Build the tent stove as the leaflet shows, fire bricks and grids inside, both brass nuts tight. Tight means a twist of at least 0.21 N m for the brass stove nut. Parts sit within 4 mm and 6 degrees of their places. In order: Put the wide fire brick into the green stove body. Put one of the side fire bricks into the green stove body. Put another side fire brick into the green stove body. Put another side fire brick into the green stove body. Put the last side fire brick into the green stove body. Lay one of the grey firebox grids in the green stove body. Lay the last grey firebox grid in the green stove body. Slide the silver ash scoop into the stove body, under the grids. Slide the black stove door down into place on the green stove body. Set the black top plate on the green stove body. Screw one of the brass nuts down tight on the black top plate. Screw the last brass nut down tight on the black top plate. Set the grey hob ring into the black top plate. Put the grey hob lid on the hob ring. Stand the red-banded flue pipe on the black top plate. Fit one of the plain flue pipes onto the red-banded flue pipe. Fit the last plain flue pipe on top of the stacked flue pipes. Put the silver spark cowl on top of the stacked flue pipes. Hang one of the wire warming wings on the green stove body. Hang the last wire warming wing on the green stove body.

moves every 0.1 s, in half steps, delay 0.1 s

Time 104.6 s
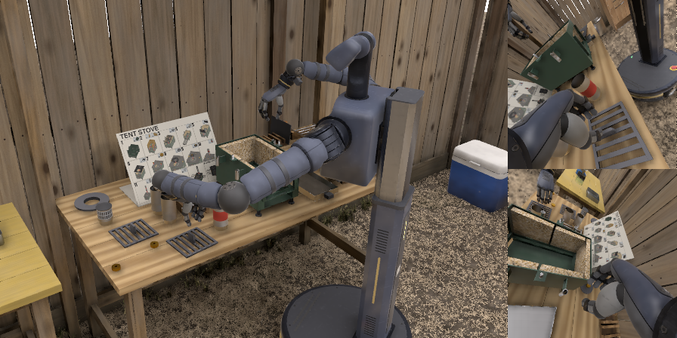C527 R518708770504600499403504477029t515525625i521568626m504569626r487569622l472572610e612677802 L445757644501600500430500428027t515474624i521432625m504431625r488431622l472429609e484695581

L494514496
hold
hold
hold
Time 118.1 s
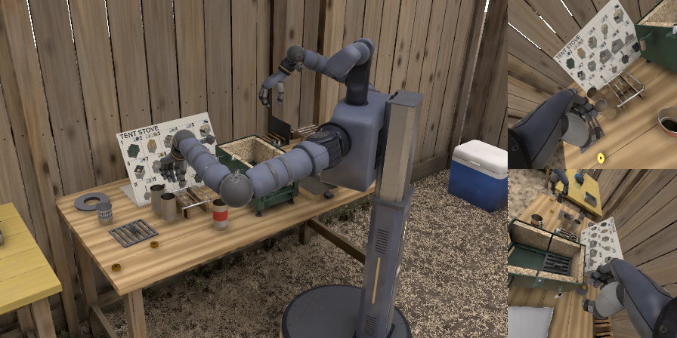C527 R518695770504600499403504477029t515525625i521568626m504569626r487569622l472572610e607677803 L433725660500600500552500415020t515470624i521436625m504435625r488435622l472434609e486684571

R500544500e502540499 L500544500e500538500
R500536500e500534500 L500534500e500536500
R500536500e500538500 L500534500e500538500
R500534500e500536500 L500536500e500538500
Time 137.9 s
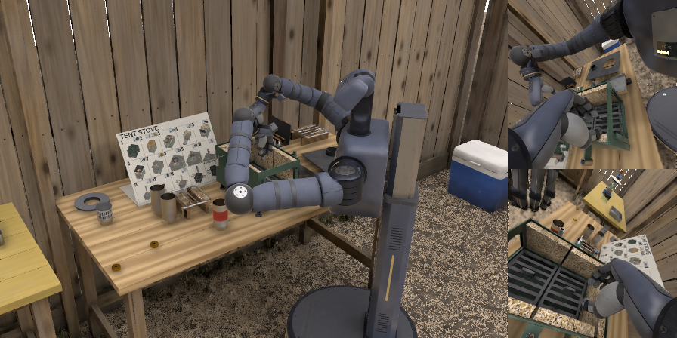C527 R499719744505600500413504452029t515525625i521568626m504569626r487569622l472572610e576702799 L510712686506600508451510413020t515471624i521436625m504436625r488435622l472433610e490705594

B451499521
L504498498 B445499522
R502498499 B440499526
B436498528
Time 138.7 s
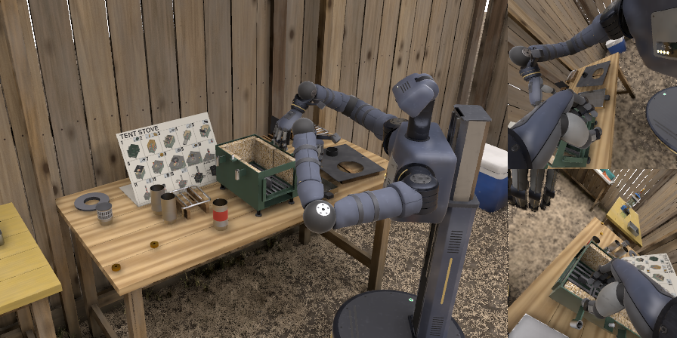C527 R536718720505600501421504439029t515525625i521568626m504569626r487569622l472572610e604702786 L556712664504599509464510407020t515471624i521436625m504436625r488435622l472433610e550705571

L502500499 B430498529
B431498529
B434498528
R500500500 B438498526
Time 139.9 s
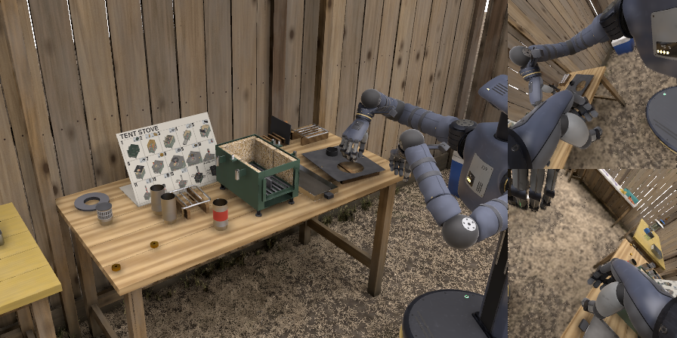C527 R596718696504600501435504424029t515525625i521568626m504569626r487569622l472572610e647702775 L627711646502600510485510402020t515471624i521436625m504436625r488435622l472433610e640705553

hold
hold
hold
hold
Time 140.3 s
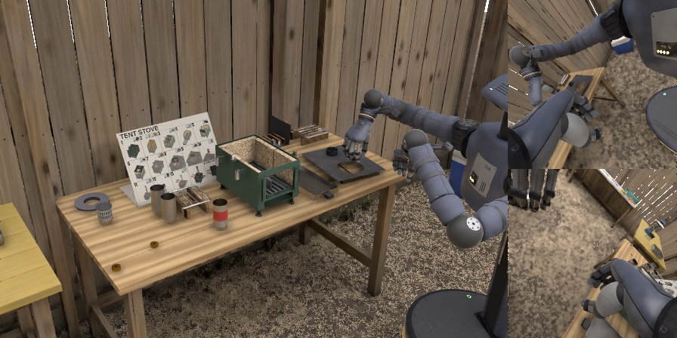C527 R597718696504600501435504424029t515525625i521568626m504569626r487569622l472572610e649702775 L628712646502600510485510402020t515471624i521436625m504436625r488435622l472433610e642705553

hold
hold
hold
Rt500498500i500503500m500498499
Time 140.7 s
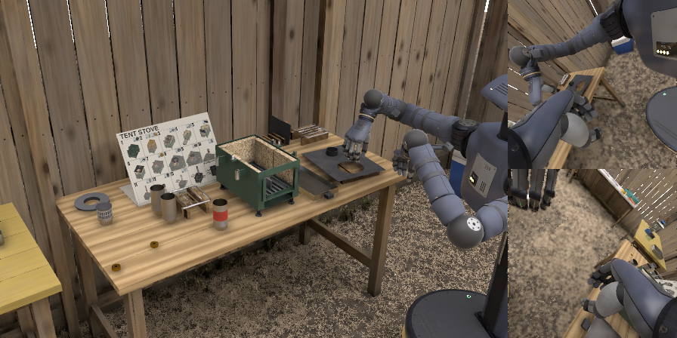C527 R597718696504600501436504424029t515525625i521568626m504569626r487569622l472572610e649702775 L629711646502600510485510402020t515471624i521436625m504436625r488435622l472433610e642705553

Rt499489502i499514502m500487491r501492496l501497499
Rt500476501i497526500m501478474r502477482l504482492
Rt500470499i495530498m502480461r503471460l507468474
Rt501474497i496523496m502488465r502482454l506472458
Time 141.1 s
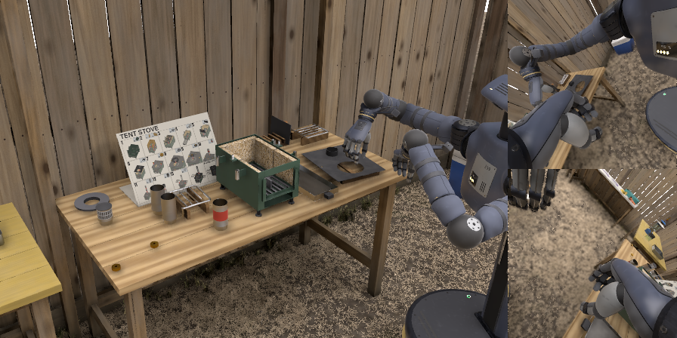C527 R597718696504600501436504424040t515513626i519583628m505555614r488558615l474565608e649702775 L629712646502600510485510402020t515471624i521436625m504436625r488435622l472433610e642705553

Rt500485497m501496479r501495466l501488461
Rr500500488l500499478
Rm500500495r500500498
R501500502t500501500i500499500m500500496r500500497l501500497
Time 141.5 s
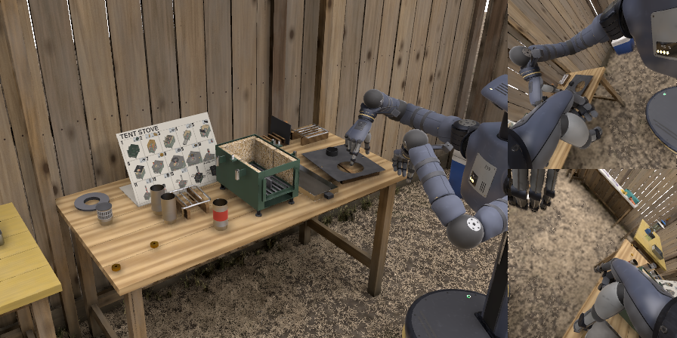C527 R597718696504600501436504424071t515488623i516606624m506543578r490540569l478539562e649702775 L629712646502600510485510402020t515471624i521436625m504436625r488435622l472433610e642705553

R494514510500502500500t500509502i499490502r500501497
R484532518500506500500t500514501i499488501m500500499
R472554529499510503500t500514501i500485501
R463572538499512503500t500511500i500488500
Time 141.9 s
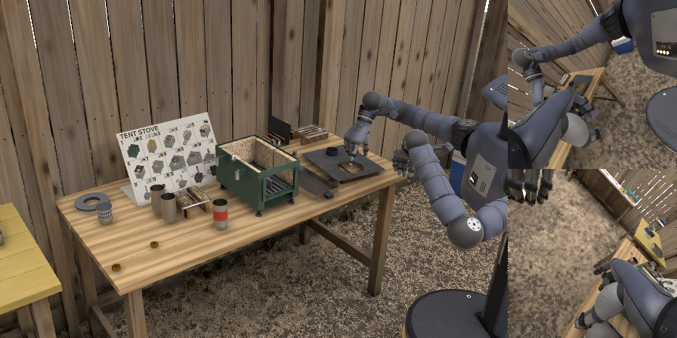C527 R595722698504600501434504425059t515496625i515597625m506543574r490540567l479539559e650703776 L629712646502600510485510402020t515471624i521436625m504436625r488435622l472433610e642705553

R460584546499514503500t500511500i500488500
R457588549499514503500t500512500i500489500
R459588553499514503500i500495500
R461588554499514503500t500502500i500496500
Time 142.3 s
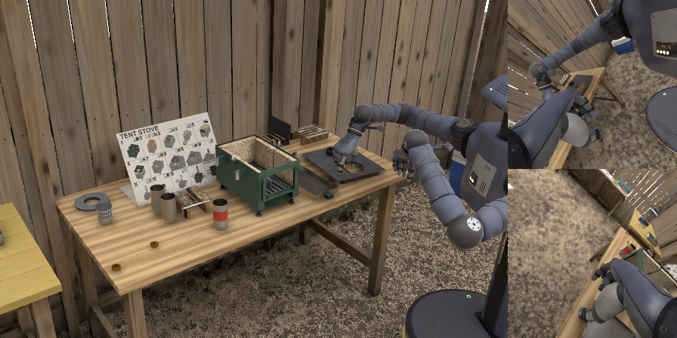C527 R587739707503600500427502432036t515511625i515581625m506543575r490540566l479539559e656708780 L629712646502600510485510402020t515471624i521436625m504436625r488435622l472433610e642705553

R464584555502514504500t500502500
R468580553502514504500i500496500r500500499
R474564543499512503500t500499500i500499500
R481546531499508503500t500501500
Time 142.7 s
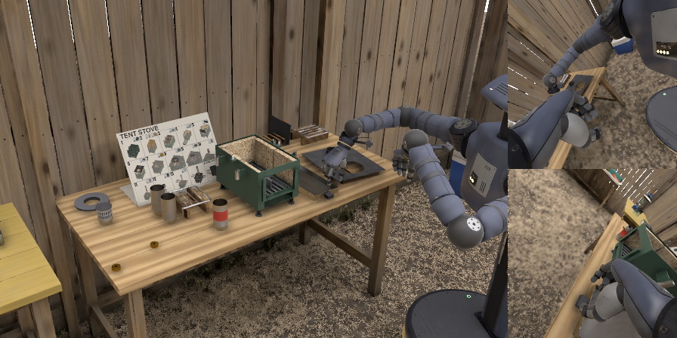C527 R578757719501600500420501439029t515515625i515577625m506543575r490540566l479539559e660711781 L629712646502600510485510402020t515471624i521436625m504436625r488435622l472433610e642705553

R490526516501504502500i500501500
hold
R500500500
hold
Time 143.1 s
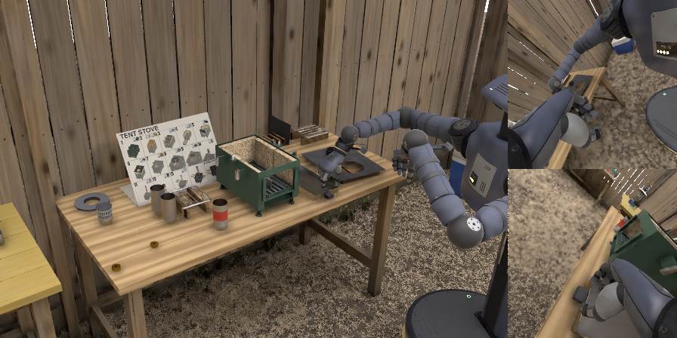C527 R576764723500600500418500442029t515516625i515577625m506543575r490540566l479539559e661713782 L629712646502600510485510402020t515471624i521436625m504436625r488435622l472433610e642705553

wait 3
R500498500
hold
hold
R500514500
R500530500
R502536499e500502500
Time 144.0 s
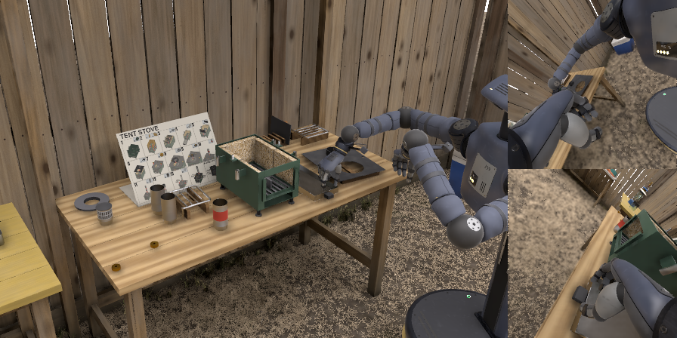C527 R576765723500600500418500443029t515516625i515577625m506543575r490540566l479539559e661713782 L629711646502600510485510402020t515471624i521436625m504436625r488435622l472433610e642705553

R502532499
R500526500
R502524499
R500514500
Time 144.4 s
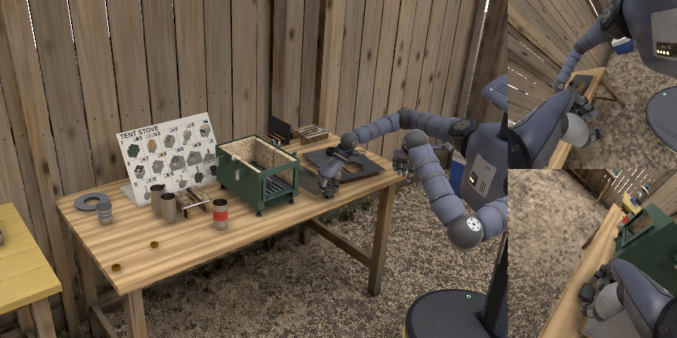C527 R576772723500600500418500443029t515516625i515577625m506543575r490540566l479539559e661714781 L629712646502600510485510402020t515471624i521436625m504436625r488435622l472433610e642705553

R500506500
hold
hold
Rt500505500i500496500
Ri500495500
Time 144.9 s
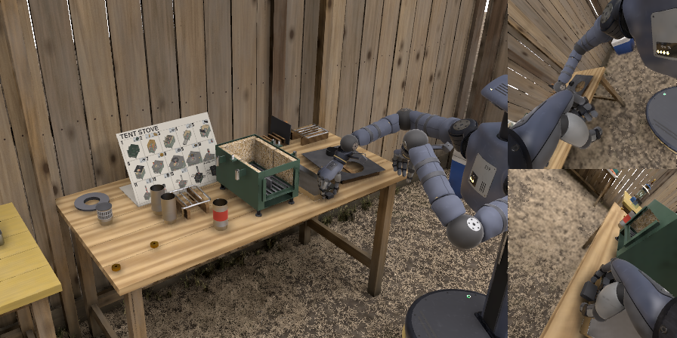C527 R576774723500600500418500442029t515516625i515577625m506543575r490540566l479539559e661715781 L629712646502600510485510402020t515471624i521436625m504436625r488435622l472433610e642705553

Rt500506500i500495500
Rt500505500i500495500
Rt500505500i500495500
Rt500505500i500495500
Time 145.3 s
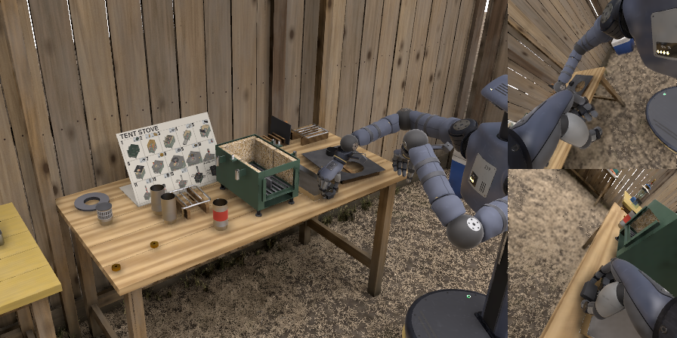C527 R576774723500600500418500442020t515522625i515571626m506543574r490540566l479539559e661715781 L629712646502600510485510402020t515471624i521436625m504436625r488435622l472433610e642705553

Rt500505500i500499500
Rt500507498i501493498
Rt502521493i503479493m500500497r500501498l500501498
Rt503533486i505466486r500500497
R500496500t504536484i506464484m500500497r500500497l501500497
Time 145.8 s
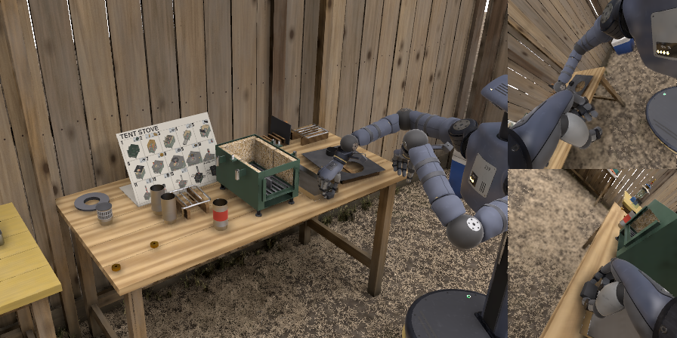C527 R576774723500600500418500442014t515527624i516568625m506543573r490541565l479539558e661715781 L629712646502600510485510402020t515471624i521436625m504436625r488435622l472433610e642705553

R500478500m500500497r500500497l501501498
R497458504m500500497r500500497l501501498
R494432507m500500497r500500497l500500498
R494412510m500500497r500500497l500500498
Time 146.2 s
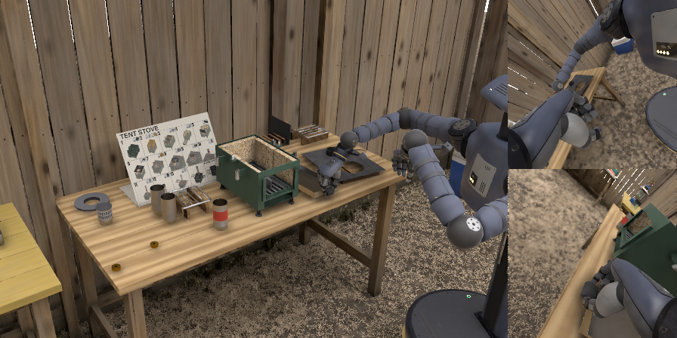C527 R576768724500600500418500442013t515528624i515568625m506543569r490540561l479540555e661714781 L628712646502600510485510402020t515471624i521436625m504436625r488435622l472433610e642705553

R489398514
R486392518m500500497r500501497l500501498
R484390523
R482390526m500500497l500501498
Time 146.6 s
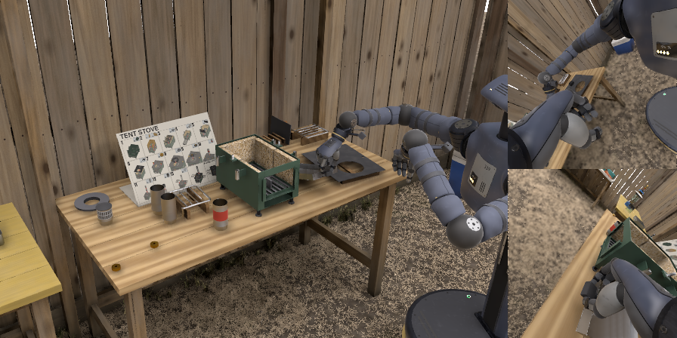C527 R573747727500600500418500442013t515528624i515568625m506543566r490541558l479541553e660710782 L628712646502600510485510402020t515471624i521436625m504436625r488435622l472433610e642705553

R478392533e478472491
R474396539i507464484m500501498r499501499l500501499
R469402546
R463408553
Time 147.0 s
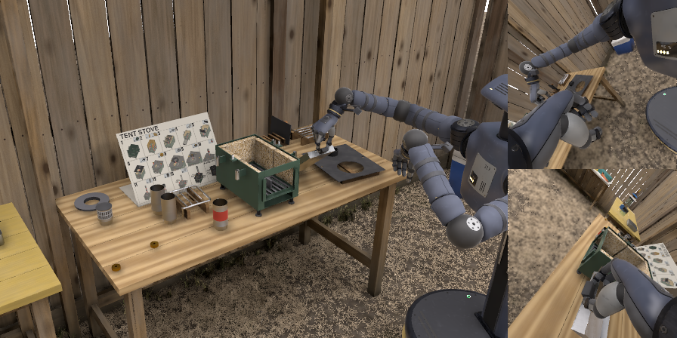C527 R567725735500600499418500442013t516528624i515568625m506544563r490541556l478542551e656704779 L628712646502600510485510402020t515471624i521436625m504436625r488435622l472433610e642705553

R458416560m500501500r500502499
R455420563
R465416552
R482412528
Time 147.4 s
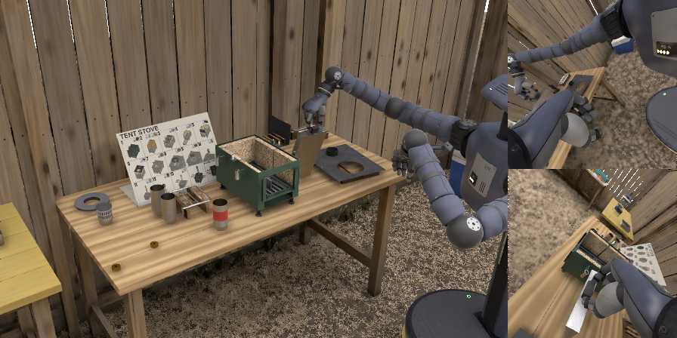C527 R558708748501600499418500442014t516528624i515568625m506545563r490543556l478542551e646699773 L628712646502600509485510402020t515471624i521436625m504436625r488435622l472433610e642705553

R519434480
R551468436
R569492416t502535485e538510533
R571498411
